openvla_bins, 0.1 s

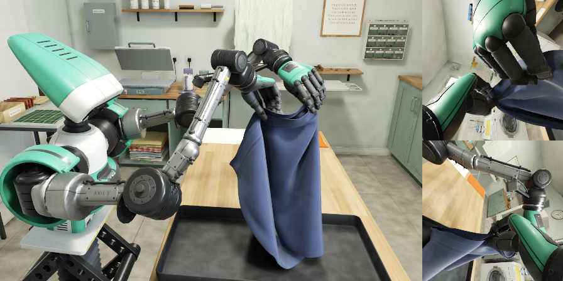R 140 -63 934, 41 83 37, 33 -52 79, 0, tips 15 50 123, 22 62 126, 4 60 126, -13 54 122, -28 56 109. L 266 -88 931, 55 83 11, -12 -5 99, 0, tips 17 -45 122, 21 -58 127, 4 -53 126, -13 -47 122, -28 -49 109. Base. Camera 879, 0 -93 -37

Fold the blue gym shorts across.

128 128 128 128 128 128 0 128 128 128 128 128 128 128 128 128 128 128 128 128 128 128 127 127 130 128 127 128 0 128 128 128 128 128 128 128 128 128 128 128 128 128 128 128 128 128 128
